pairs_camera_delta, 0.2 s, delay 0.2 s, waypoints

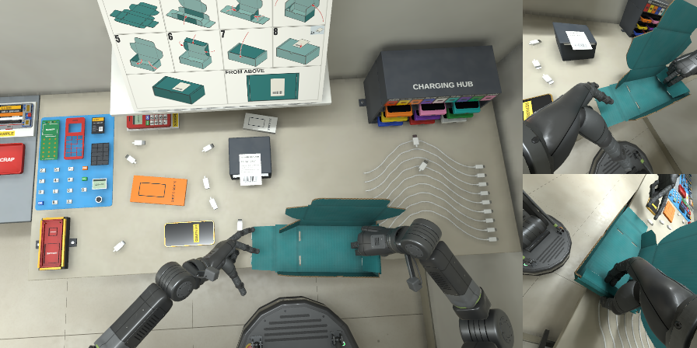R 307 207 1100, 25 21 94, -97 5 25, 27, tips 15 27 124, 23 68 124, 7 69 124, -10 41 61, -22 40 56. L -30 239 1058, 72 44 54, -18 87 -47, 96, tips 17 30 114, 22 -84 129, 5 -143 112, -10 -41 60, -21 -40 54. Base. Camera 1984, 0 -22 -98

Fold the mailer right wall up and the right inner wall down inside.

R: position x=+1 y=+1 z=+1 rotation rx=-0.1 ry=+0.3 rz=+0.0 grip=-15 thumb thumb_x=+2 thumb_y=+16 thumb_z=-5 index index_x=+0 index_y=-3 index_z=-1 middle middle_x=-1 middle_y=-8 middle_z=-2 ring ring_x=+0 ring_y=+0 ring_z=-1 little little_x=+1 little_y=+1 little_z=-1 | L: position x=+9 y=-25 z=+13 rotation rx=-0.6 ry=+0.2 rz=-0.3 grip=-1 thumb thumb_x=+0 thumb_y=+0 thumb_z=+0 index index_x=+0 index_y=-6 index_z=-1 middle middle_x=+0 middle_y=-10 middle_z=-10 ring ring_x=+0 ring_y=+0 ring_z=+0 little little_x=+0 little_y=+1 little_z=+0 | base forward=+0 left=+0 turn_left=+0.0
